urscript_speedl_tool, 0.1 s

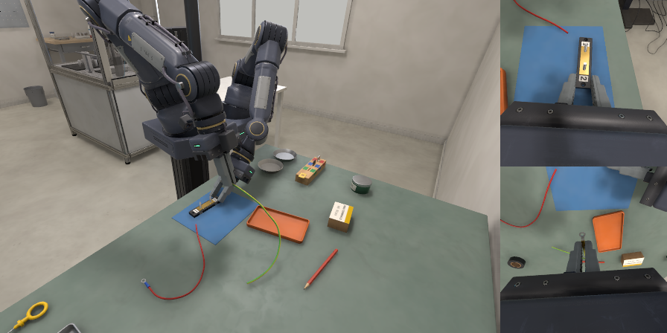R -44 338 505, 26 95 -15, 53 -1 85, 5. L -86 470 616, -50 67 -54, -73 0 68, 24. Camera 489, 1 51 86, 100 -2 0

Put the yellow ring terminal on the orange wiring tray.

speedl(in_tool([-0.239, 0.031, -0.027, -0.18, -0.09, -0.49]), a=5) # right
rq_move(255) # right
speedl(in_tool([0.000, 0.000, 0.000, 0.00, 0.00, 0.00]), a=5) # left
rq_move(255) # left
